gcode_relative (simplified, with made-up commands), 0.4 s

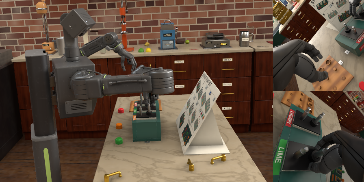R 411 25 921, 0 -2 -100, 71 70 -1, 33, tips 13 16 104, 20 62 105, 5 62 105, -9 33 55, -19 34 48. L 391 333 1051, 1 0 -100, -85 52 -1, 33, tips 12 -17 105, 20 -62 105, 5 -62 105, -8 -34 55, -18 -33 50. Base. Camera -111 -1643 1448, 26 93 -25, 96 -28 -5

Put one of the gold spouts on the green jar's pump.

T1 G91 G1 X-0.2 Y-1.0 Z20.6 A0.0 B0.0 C0.0 S29.5
T1 M100 (thumb) -0.2 1.3 0.0
T1 M100 (index) 0.0 -2.1 0.0
T1 M100 (middle) 0.0 -1.1 0.0
T1 M100 (little) 0.9 -1.0 1.9
T2 G91 G1 X0.0 Y0.0 Z0.0 A0.0 B0.0 C0.0 S32.3
